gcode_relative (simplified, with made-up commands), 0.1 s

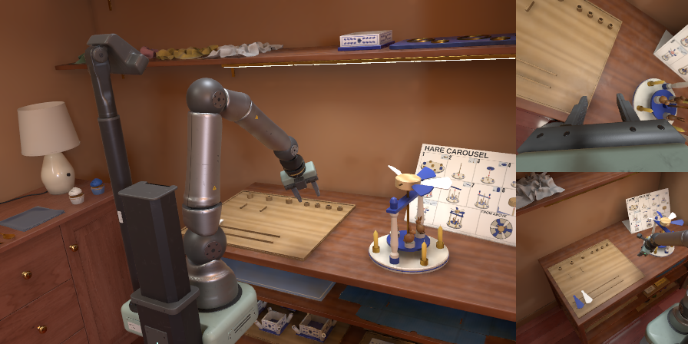R 500 -78 989, 48 -4 -87, 42 -86 28, 53. Camera -850 -786 1594, 79 53 -32, 52 -85 -10

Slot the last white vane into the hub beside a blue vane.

G91 G1 X-1.4 Y22.6 Z-7.4 A1.1 B-0.1 C-1.3 S53.1
